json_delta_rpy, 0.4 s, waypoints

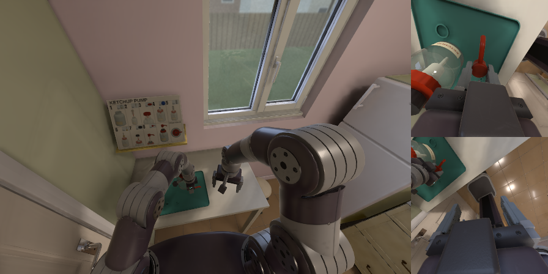R 319 -132 396, 0 1 -100, -33 -94 -1, 94. L 468 42 109, 1 0 -100, -99 -13 0, 34. Base. Camera 25 -9 979, 73 -7 -68, -10 -99 0

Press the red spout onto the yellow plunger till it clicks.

{"right": {"position": {"x": 0.2, "y": 0.1, "z": 0.1}}, "left": {"position": {"x": 30.1, "y": 13.6, "z": 99.1}, "rotation": {"roll": 0.7, "pitch": 0.6, "yaw": 31.7}, "grip": 0.00}, "base": {"forward": -0.1, "left": -0.1, "turn_left": 0.0}}
